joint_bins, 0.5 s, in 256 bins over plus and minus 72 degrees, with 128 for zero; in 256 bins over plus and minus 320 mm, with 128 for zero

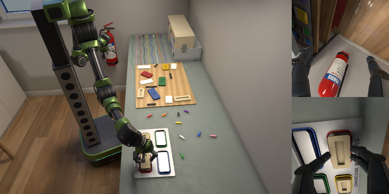R joints 87 33 68 36 -84 115, 171 -828 905, -2 -1 -100, -94 35 1, 44, tips 0 -31 145, 12 30 146, -12 30 146. L joints 33 -23 128 -28 -111 -35, 281 426 866, 33 35 -88, -94 6 -33, 126, tips 0 75 145, 12 -74 147, -12 -74 147. Torso joints 651. Base. Camera 21 -1331 1813, 25 70 -67, 92 -38 -6

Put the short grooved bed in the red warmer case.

128 128 126 128 129 127 59 128 128 128 128 128 128 128 128 128 128 128 128 128 128 128 255 128 128 128 128 128 128 128 128 128 128 128 128 128
